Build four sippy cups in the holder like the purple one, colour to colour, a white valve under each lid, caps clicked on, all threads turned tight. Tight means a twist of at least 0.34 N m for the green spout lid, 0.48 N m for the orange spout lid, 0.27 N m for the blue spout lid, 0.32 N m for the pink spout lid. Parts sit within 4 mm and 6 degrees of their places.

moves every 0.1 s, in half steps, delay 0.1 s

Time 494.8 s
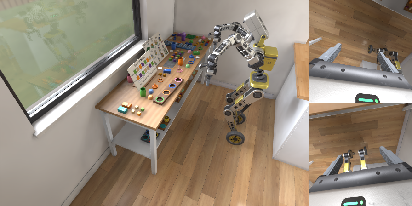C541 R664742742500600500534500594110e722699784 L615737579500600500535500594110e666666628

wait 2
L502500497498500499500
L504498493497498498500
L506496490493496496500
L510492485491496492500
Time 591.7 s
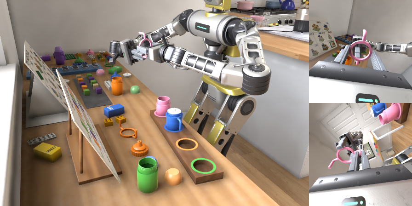C525 R490581543566501425520596518024e486589648 L491568540438499579579491561063e581573451

hold
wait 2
R484500518 L514500482500500498500
R469498537e508506511 L528504466496502497500
R465498541e509508509 L531520463481506492500
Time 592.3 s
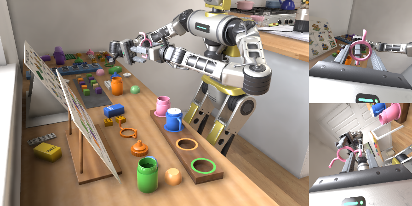C525 R488581545566501425520596518034e486589648 L492568538438500579578490561063e583573451

R472502532e503500508 L526534466464510485500
R482500519 L520542467455512480500
L518546469452512476500
L516548470450510476500
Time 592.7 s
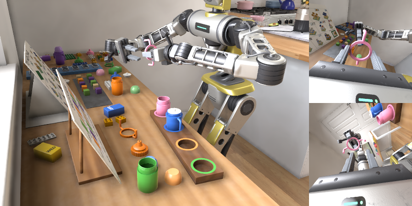C525 R482581552566501425520596518034e488590651 L498574530445524580582496558063e589563448

L516546470450510476500
L518546469450512476500
L518544467451512478500
L518544467451512478500
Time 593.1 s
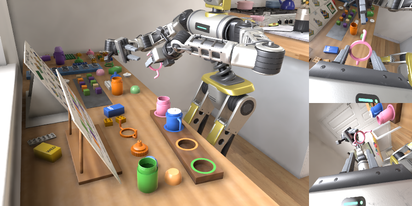C525 R482581552566501425520596518034e488589651 L501585523459561567586501551063e585556448

L520542467450514476500e457470508
L520540465450512476500
L520538465451512478500
L520538465453512478500
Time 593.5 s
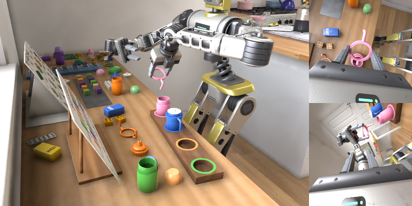C525 R482581552566501425520596518034e488590651 L506594516477588542591504541063e575550449

L519540463453512478500
L516550468457510480500
L513558474463508483500
L508554483478506489500
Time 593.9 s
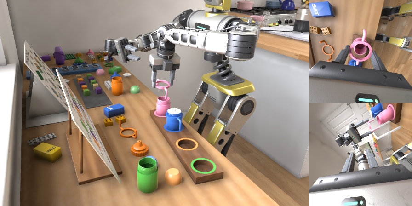C525 R482581552566501425520596518034e488590651 L510605507497600506595501531063e562548454

L505542493e489506506
L502522500e496502503
hold
L500500502
